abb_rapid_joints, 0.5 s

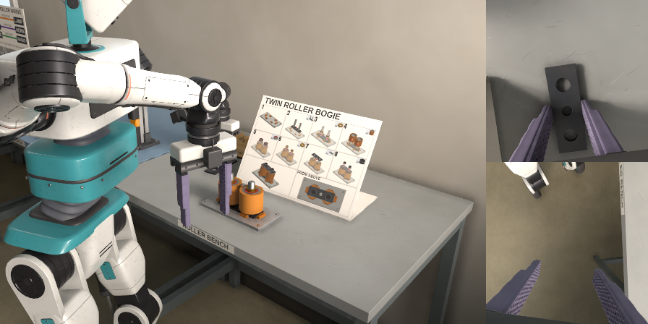R joints 119 32 -117 108 -69 73 -75, 421 -128 1003, 0 0 -100, 61 79 0, 83. L joints -51 49 46 117 -117 90 -109, 206 527 814, 0 0 -100, -97 25 0, 46. Torso joints 390. Base. Camera 779 -967 1519, -29 87 -40, 95 32 1
T_ROB_R: MoveAbsJ [119.3,31.6,-116.9,108.1,-68.9,73.4,-75.1], vmax, fine, tool0;
T_ROB_R: g_MoveTo 83.0;
T_ROB_L: MoveAbsJ [-51.4,48.9,45.7,116.6,-117.3,89.6,-109.3], vmax, fine, tool0;
T_ROB_L: g_MoveTo 45.9;
Set_torso [389.9];
Set_base [0.0,0.0,0.0];

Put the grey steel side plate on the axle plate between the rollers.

T_ROB_L: MoveAbsJ [-48.2,49.6,52.2,129.6,-112.1,103.5,-81.1], vmax, fine, tool0;
T_ROB_L: g_MoveTo 35.6;
Set_base [0.0,-0.1,0.0];
